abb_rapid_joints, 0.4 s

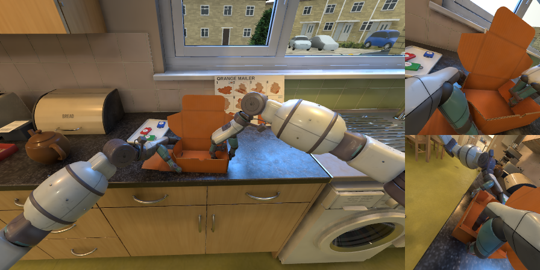R joints 99 41 -68 96 96 -75 -39, 726 -92 42, 0 -10 -100, 3 99 -10, 18, tips 22 37 153, 22 95 155, 9 55 92. L joints 60 44 -34 109 66 -47 53, 745 92 26, -2 -79 -62, -100 3 -1, 119, tips 20 17 148, 28 -141 143, 6 -140 151. Torso joints 428. Base. Head 0 34. Camera 227 0 490, 83 0 -56, 0 -100 0
T_ROB_R: MoveAbsJ [98.9,41.1,-68.3,95.6,95.6,-74.8,-39.0], vmax, fine, tool0;
T_ROB_R: g_MoveTo 17.9;
T_ROB_R: Set_thumb [21.9,36.9,153.3];
T_ROB_R: Set_index [21.9,95.1,154.6];
T_ROB_R: Set_middle [8.6,55.5,92.1];
T_ROB_L: MoveAbsJ [59.7,44.2,-33.7,109.2,65.7,-47.4,53.1], vmax, fine, tool0;
T_ROB_L: g_MoveTo 119.0;
T_ROB_L: Set_thumb [20.2,17.3,147.6];
T_ROB_L: Set_index [28.4,-141.1,143.4];
T_ROB_L: Set_middle [6.3,-140.1,151.2];
Set_torso [427.8];
Set_base [0.0,0.0,0.0];
Set_head [-0.1,34.0];

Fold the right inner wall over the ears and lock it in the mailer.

T_ROB_R: MoveAbsJ [98.7,41.3,-68.3,95.5,95.7,-74.7,-39.2], vmax, fine, tool0;
T_ROB_R: g_MoveTo 0.0;
T_ROB_R: Set_thumb [24.8,70.5,141.2];
T_ROB_R: Set_index [25.7,66.6,148.3];
T_ROB_R: Set_middle [8.4,57.1,87.0];
T_ROB_L: MoveAbsJ [59.8,44.3,-33.7,109.0,66.2,-47.6,52.9], vmax, fine, tool0;
T_ROB_L: Set_thumb [17.3,14.2,148.6];
T_ROB_L: Set_index [27.9,-139.5,144.1];
T_ROB_L: Set_middle [5.3,-136.5,151.6];
Set_base [0.0,-0.1,0.0];
Set_head [-0.2,34.0];
